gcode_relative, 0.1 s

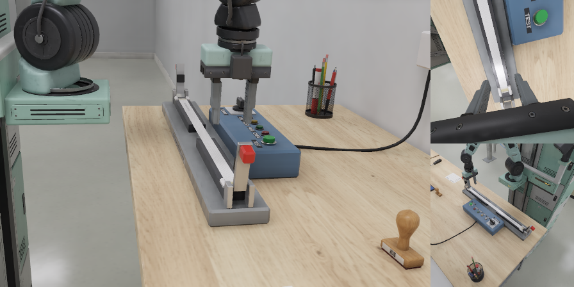R 517 -293 147, 0 6 -100, 100 0 0, 46. Camera 309 -1089 372, 21 92 -32, 98 -21 5

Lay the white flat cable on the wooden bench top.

G91 G1 X0.8 Y23.4 Z-3.7 A-1.5 B0.0 C0.0 S45.7
